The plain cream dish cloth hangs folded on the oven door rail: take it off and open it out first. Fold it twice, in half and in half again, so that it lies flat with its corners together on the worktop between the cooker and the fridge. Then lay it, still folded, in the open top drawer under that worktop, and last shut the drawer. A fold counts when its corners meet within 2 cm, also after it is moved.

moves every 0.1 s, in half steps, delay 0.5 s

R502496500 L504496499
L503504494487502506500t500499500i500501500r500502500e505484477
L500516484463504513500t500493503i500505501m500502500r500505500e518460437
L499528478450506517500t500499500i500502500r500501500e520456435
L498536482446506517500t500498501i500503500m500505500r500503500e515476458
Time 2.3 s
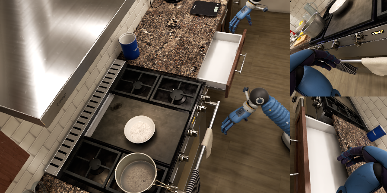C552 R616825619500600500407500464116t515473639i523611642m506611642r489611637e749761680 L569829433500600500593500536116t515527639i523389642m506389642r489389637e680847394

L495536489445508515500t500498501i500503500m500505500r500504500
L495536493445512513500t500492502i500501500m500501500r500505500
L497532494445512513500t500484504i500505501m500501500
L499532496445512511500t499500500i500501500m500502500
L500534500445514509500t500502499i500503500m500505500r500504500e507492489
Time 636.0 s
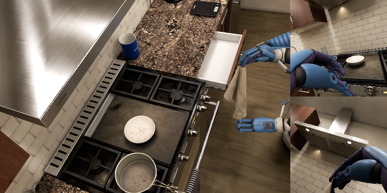C552 R581757474409536478460410517000t505540642i516543642m507551647r489542638e645841575 L572792412449572547586543528037t515485644i523432642m506433642r489432638e728773338

R492460502 L523564525542494500500
R492460502 L523564525542492500500
R492460502 L523566527542492498500
R492462502 L522566529544494498500
R494468502 L517552519534494500500e522592539
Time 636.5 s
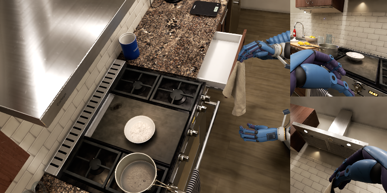C552 R578748474409536479460410517000t505540642i516543642m507551647r489542638e641835572 L577808416445550566583525550037t515485644i523432642m506433642r489432638e734799337

L510524509e509544522
L504500504e500510508
L500494504500500500500e494500504
hold
L502498502
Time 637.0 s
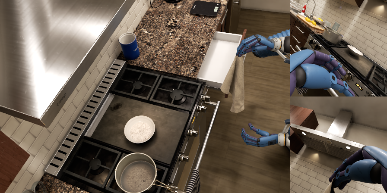C552 R576738474409536478460410517000t505540642i516543642m507551647r489542638e637828569 L583825423441523577580502560037t515485644i523432642m506433642r489432638e742832345

hold
R502496506 L502496502
hold
hold
hold
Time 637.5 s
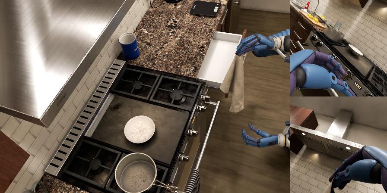C552 R575737474409536478460410517000t505540642i516543642m507551647r489542638e637827568 L583826424440520577579500561037t515485644i523432642m506433642r489432638e744837348

hold
hold
hold
hold
hold
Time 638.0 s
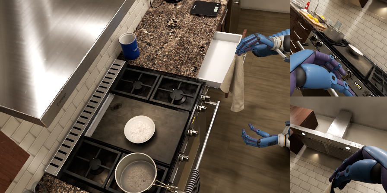C552 R575737474409536478460410517000t505540642i516543642m507551647r489542638e637827569 L583826424440520577579500561037t515485644i523432642m506433642r489432638e744837348

hold
hold
hold
hold
hold
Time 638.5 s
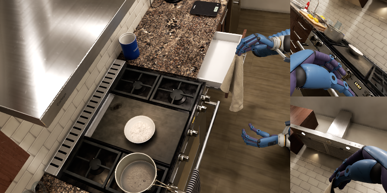C552 R575737474409536478460410517000t505540642i516543642m507551647r489542638e637827569 L583826424440520577579500561037t515485644i523432642m506433642r489432638e744837348

hold
hold
hold
R500496502502502500500 L502496504
R500496500512510503500 L508496508500498500500
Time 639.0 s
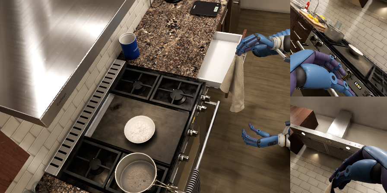C552 R575737474409536478460410517000t505540642i516543642m507551647r489542638e637827569 L583826424440520577579500561037t515485644i523432642m506433642r489432638e744837348

R502494496524518505500 L515496511500494500500
R502494494528522505500 L517496513500492500500
R500496492530524504500 L517494511500492500500
R500496494530524506500 L517494511500492500500
R500496494530524506500 L517494511500492500500
R500496494530524504500 L517494513500492500500
R498496494530524504500 L517494513500492500500
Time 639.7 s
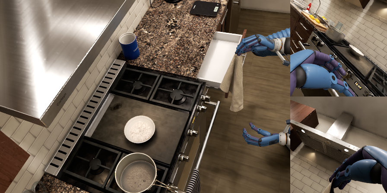C552 R575737474407536491463408510000t505540642i516543642m507551647r489542638e636824568 L585826425438520576577500563037t515485644i523432642m506433642r489432638e745840349

R498496496528524505500 L517494513500492500500
R498496496528524505500 L517494511500492502500
R498498494530524504500 L517494511500492502500
R498498494530524506500 L517494513500492500500
R496498496530522506500e492470500 L517494513500492500500
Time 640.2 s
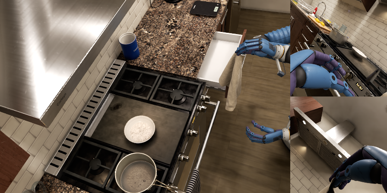C552 R574737474407530519468406493000t505540642i516543642m508551647r489542638e632815565 L588825427433520571573500569037t515485644i523432642m506433642r489432638e747848353

R496498498530522504500 L517494513500492500500
R496498498528524505500 L517494511500492500500e501514514
R498498496528524505500 L517494513500492500500e501512512
R496500496530524504500 L517496513500492500500e501516516
R496500498530524504500 L515494511500492500500e501518520
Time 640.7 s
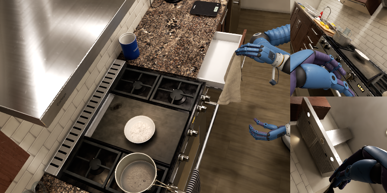C552 R573736473414514549469409472000t505541642i516543642m508551647r489543638e630808563 L593824430427520565567500574037t515485644i523432642m506433642r489432638e749855358

R496498498530524506500 L515494513500492500500e501518520
R496498498526522505500 L515494511500494500500e501516516
R498500500516512503500 L510496507500496500500e501512510
R500498502506504502500
R502496502
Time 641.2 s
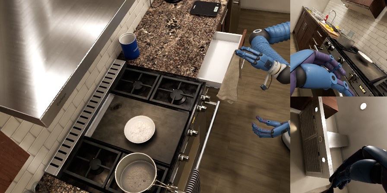C552 R572736473425496566465417456000t505541642i516543642m508551647r489543638e628801563 L596824432423520560561499579037t515485644i523432642m506433642r489432638e750859362

hold
hold
hold
hold
hold
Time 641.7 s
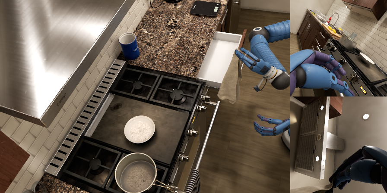C552 R572735473437480575461425447000t505541642i516543642m508551647r489543638e627797563 L599823434420520557558499582037t515485644i523432642m506433642r489432638e751863365

hold
hold
hold
hold
hold
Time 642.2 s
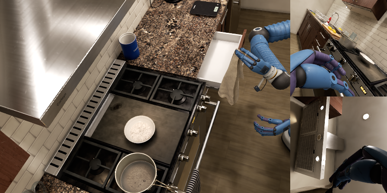C552 R572735473436480575461425447000t505541642i516543642m508551647r489543638e627797563 L598823434420520557558499582037t515485644i523432642m506433642r489432638e751862365

hold
hold
hold
hold
hold
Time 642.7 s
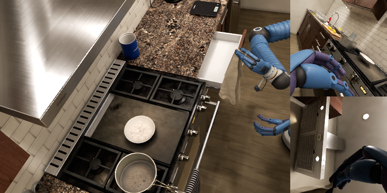C552 R572735473436480575461425447000t505541642i516543642m508551647r489543638e627797563 L598823434420520557558499582037t515485644i523432642m506433642r489432638e751862365

hold
hold
hold
hold
hold
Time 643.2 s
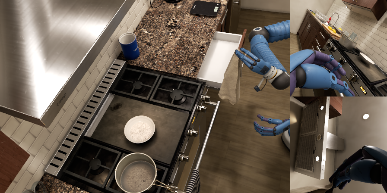C552 R572735473436480575461425447000t505541642i516543642m508551647r489543638e627797563 L598823434420520557558499582037t515485644i523432642m506433642r489432638e751862365

hold
hold
hold
hold
L498494506500502500500r500501500
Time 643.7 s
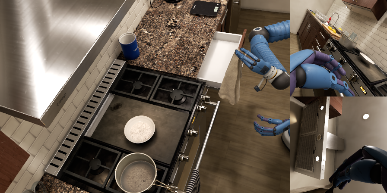C552 R572735473436480575461425447000t505541642i516543642m508551647r489543638e627797563 L598823434420520557558499582037t515485644i523432642m506433642r489432638e751862365

L479486525500512500500t500498500i500501500r500502500
L458478546498522500500t500492501i500504499m500502500r500503500e450464497
L449474559498526500500t500497500i500503500m500503500e438452493
L449474559500526500500t500496500i500503499m500502500r500502500e438450493
L457482550500522500500t500489500i499506498m500503499e446460501
L466488542500514500500t500501500i500499500m500499500r500501500e456474510
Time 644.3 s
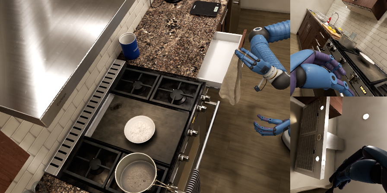C552 R572735473436480575461425447000t505541642i516543642m508551647r489543638e627797563 L598823434420520557558499582037t515485644i523432642m506433642r489432638e750862365

L474492535i500499501m500501500e465488518
L480496531500502500500t500506500m500501501r500501500
L479498527t500502500i500501501
L479500527
L479500527t500498500i500501500
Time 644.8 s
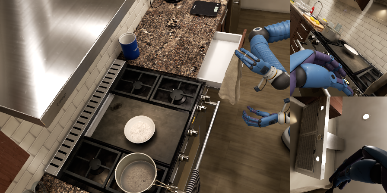C552 R571735473436480575461425447000t505541642i516543642m508551647r489543638e627797563 L586818448434520572574500567025t515477645i523438641m506436642r489435638e736852364

L481500525t500493500i500503499m500502499
L489498515t500500499i501500500m500501500
Li500499500
Lm500499500
Lt500502500
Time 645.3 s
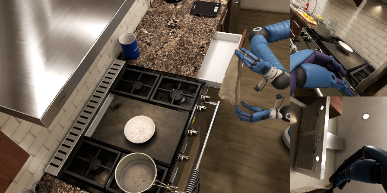C552 R572735473436480575461425447000t505541642i516543642m508551647r489543638e627797563 L580818456436520575576500565028t515480645i523437642m506437642r489436638e728851370

hold
hold
L495496510i500501500r500501500
L487496519t500499500m500501500e481496515
L485496523e479494517
R502496502 L485496523i500501500r500501500
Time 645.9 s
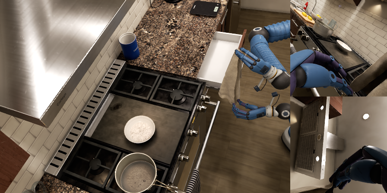C552 R572735473436480575461425447000t505541642i516543642m508551647r489543638e627797563 L576819460436520574576500565026t515478644i523437642m506438642r489436638e725851374

L485494523
L485496519
L493496510
L500494504
R504496498
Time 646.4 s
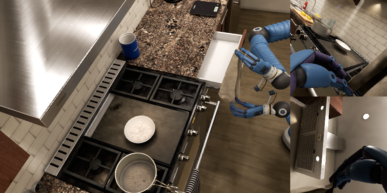C552 R572735473436480575461425447000t505541642i516543642m508551647r489543638e627797563 L574819464436520574576500565026t515479644i523438642m506438642r489437637e722851376

L502496500t500497500i500503500m500503500r500503500
Lt500496500i500501500m500501500
Lt500487500i499506498m500503499
Lt500499500i500501500m500502500
Lt500495500i500503500m500502500r500503500
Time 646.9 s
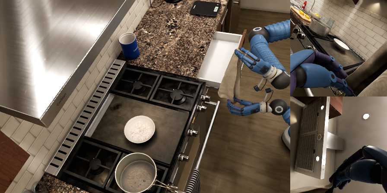C552 R571735473436480575461425447000t505541642i516543642m508551647r489543638e627797563 L571818467436520574576500565025t515479644i523439642m506438642r490438637e719851380

Lt500502500i501498501m500500501r500501500
Li500502501m500503501r500502500
Lt500494499i500503499m500502499
Lt501486499i499507497m500504498r500505500
Lt500500499i500502500m500502500r500503500
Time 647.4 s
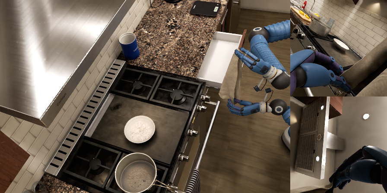C552 R571735473436480575461425447000t505541642i516543642m508551647r489543638e627797563 L571818467436520574576500565014t515471645i522443641m506442641r490441637e719851380

Lt500500499i500499501m500500501r500504500
Lt500492499i500503500m500502500r500503500
Lt501480498i499509497m500505498r500504500
Lt502473495i498514495m500508497r500504500
Lt502474495m500508497
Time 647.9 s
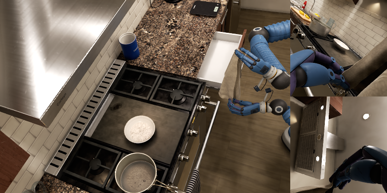C552 R572735473436480575461425447000t505541642i516543642m508551647r489543638e627797563 L571818467436520574576500565002t515463644i522447640m506445641r490446638e719851380

Li497515494r500502500
Lm499508497
Lt503475494
hold
hold
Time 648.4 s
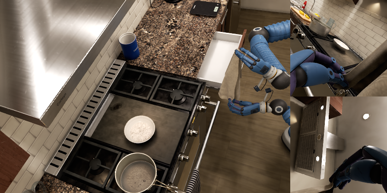C552 R572735473436480575461425447000t505541642i516543642m508551647r489543638e627797563 L571818467436520574576500565000t514459643i523448642m506447641r490451638e719851380

Lt503474495i497515494m500508497r500501500
hold
L504496498t503473494r500501500
Lm500508497
hold
hold
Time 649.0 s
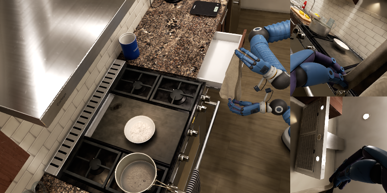C552 R572735473436480575461425447000t505541642i516543642m508551647r489543638e627797563 L571818467436520574576500565000t514460643i523448642m505448641r490453638e719851380

L502496500i497515493m500508497r500501500
R504498504498500500500 L500496496498500502500
R507508514488492497500 L487494473486502507500
R509520524476484493500 L471492449472504509500e488448459
R511524527470482492500 L463490438467504512500e486436453
R512528529468482492500 L463492438465504514500e486438459
R510528530468482492500 L465492442465504514500e486440463
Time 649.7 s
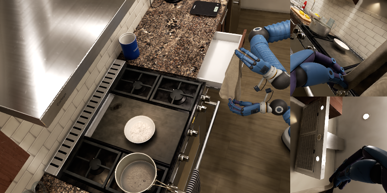C552 R572735473436480575461425447000t505541642i516543642m508551647r489543638e627797563 L571818467436520574576500565000t514460643i522449642m506449642r490454638e719851380

R510530530468482494500 L467488442465502514500
R507534526468482494500 L467486446465502514500
R505538526468482492500 L469484448465504512500
R503542524468482492500 L471482449465504512500
R503544524468482492500e519546527 L471480449465504514500
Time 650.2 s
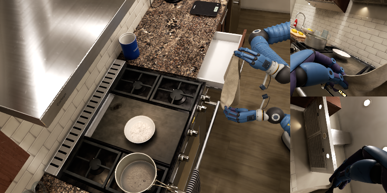C552 R573743479425503566462416461000t505541642i516542642m508551647r489543638e629805567 L562818453436533569577525559000t513460643i522449642m506449642r490455638e717839371

R503544522470482492500e522548529 L471482451467504514500
R501546520470482492500e525554527 L474478455467502514500
R499552518468482492500e529558527 L474476459465502512500
R499552518468482494500e532556530 L476474459465504512500m500509496
R497554516468482494500e534554532 L476472461465504514500
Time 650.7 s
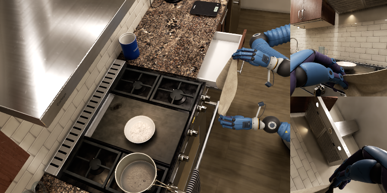C552 R573756485416526547461410481000t505540642i516542642m508551647r489543638e634818573 L553816438433546558574551544000t513460643i522449642m506448642r490455638e714824363

R497556514468482492500 L476474461467504514500
R495558512468482492500 L478472465467504514500i498515493
R493562510470482492500 L480472467465502514500t504472494
R492564506470480492500 L480470471465502512500
R490564507468480492500 L480468471467504512500r500501500
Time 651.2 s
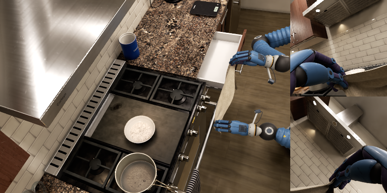C552 R572770488413542525456410499000t505540642i516542642m508551647r489543638e640831581 L545811426429554546568569524000t513460643i522449642m506448642r490455638e711810359

R490564507468482494500 L480466471467504514500i496513494m499510496
R492562504470484494500 L483470473469504514500
R496538502482488495500 L491480484480502507500
L500490494492500502500i497514494
hold
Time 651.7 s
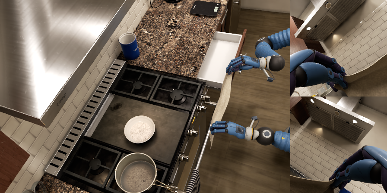C552 R570789489416553491447417518000t505540642i516542641m508551647r489543638e651846591 L538804415423557528558581494000t513459643i524451641m507448642r490455638e708800358

L502498496
hold
hold
hold
hold
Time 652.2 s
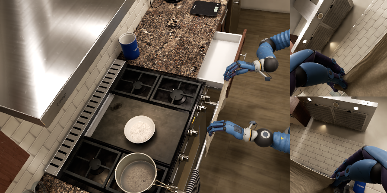C552 R568800489420553473441424526000t505540642i516542641m508551647r489543638e660855597 L534800411419556519552582477000t512459642i522451642m506448642r490456637e706794359

hold
hold
hold
hold
hold
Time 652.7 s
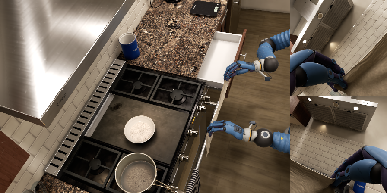C552 R568800489420553473441424526000t505540642i516542641m508551647r489543638e660855597 L534800411419556519552582477000t512459642i522451642m506448642r490456637e706794359

hold
hold
hold
hold
hold
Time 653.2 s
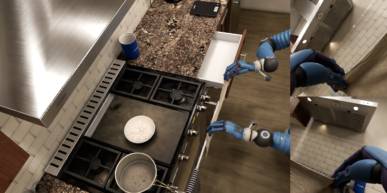C552 R568800489420553473441424526000t505540642i516542641m508551647r489543638e660855597 L534800411419556519552582477000t512459642i522451642m506448642r490456637e706794359

hold
hold
hold
hold
hold
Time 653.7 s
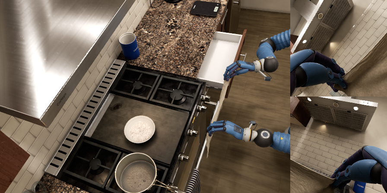C552 R568800489420553473441424526000t505540642i516542641m508551647r489543638e660855597 L534800411419556519552582477000t512459642i522451642m506448642r490456637e706794359

hold
hold
hold
R482506509 L484514505500498498500
R463518520 L463530514498496498500
